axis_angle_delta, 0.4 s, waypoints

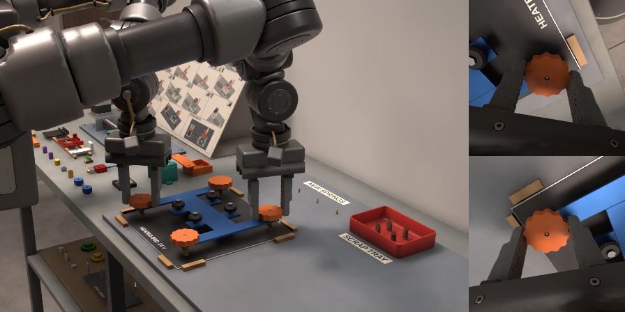R 535 -78 916, 0 0 -100, -99 15 0, 46. L 344 68 916, 0 -1 -100, -81 59 0, 46. Camera 15 -1104 1456, 38 85 -36, 91 -41 -1

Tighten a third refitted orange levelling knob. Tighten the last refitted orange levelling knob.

right position: 0.0 0.0 -0.1; rotation: 0.00 0.00 -1.00 52.2; gripper: 3.8
left position: -0.1 0.0 0.1; rotation: 0.01 -0.01 -1.00 52.2; gripper: 3.8
